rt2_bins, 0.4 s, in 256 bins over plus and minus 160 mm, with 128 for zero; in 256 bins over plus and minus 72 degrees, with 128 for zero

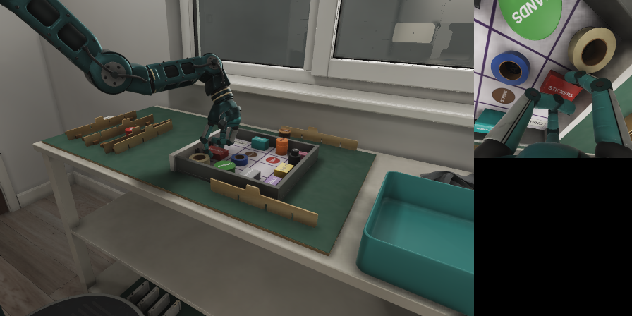R 505 -224 35, -6 11 -99, 1 99 11, 45, tips 0 27 116, 27 16 153, -29 17 154. Base. Camera -162 -692 407, 77 47 -43, 53 -85 1

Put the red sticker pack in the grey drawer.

0 128 128 127 128 128 128 163 128 128 128 139 134 129 119 133 129 128 128 128
